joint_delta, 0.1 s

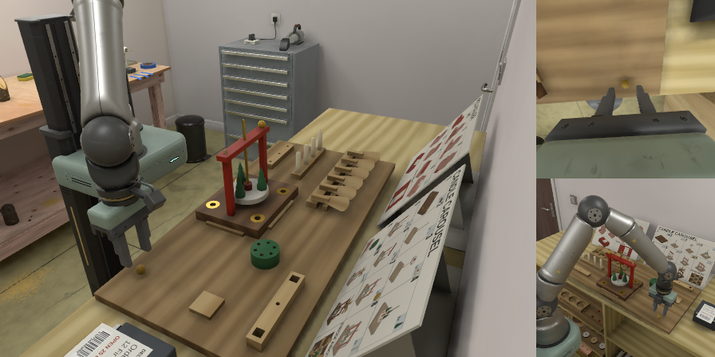R joints 27 29 -15 110 13 43 -50, 410 -299 914, 0 3 -100, 0 -100 -3, 38. Torso joints 518. Base. Camera 903 -687 1381, -42 77 -48, 88 48 -1

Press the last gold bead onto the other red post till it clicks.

R499499500501499500501500 B500500500
